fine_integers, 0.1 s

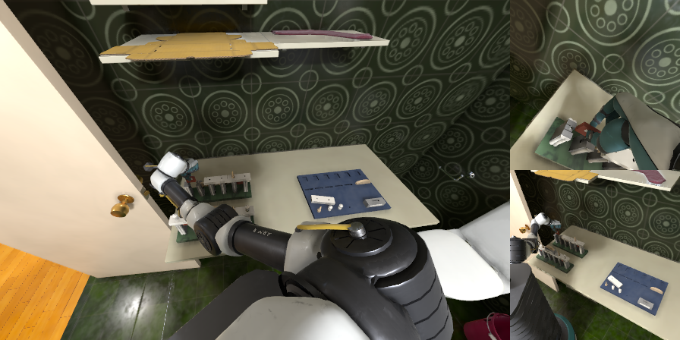R 672 -139 160, 3 -2 -100, 83 -55 4, 0, tips 15 38 124, 16 55 125, 7 45 63, -10 43 56, -22 42 51. Base. Head -38 46. Camera 56 -52 764, 55 -43 -72, -62 -79 0
67224,-13871,15995,27361,14754,275,0,1517,3784,12401,1640,5550,12514,657,4468,6310,-1006,4254,5570,-2198,4203,5052,0,0,0,-6644,8005

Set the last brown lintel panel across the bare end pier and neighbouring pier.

67201,-13977,15006,27364,14755,273,0,1620,4807,12072,1793,4563,12165,655,4464,6293,-1052,4205,5622,-2161,4203,5051,-3,-9,1,-6640,8005
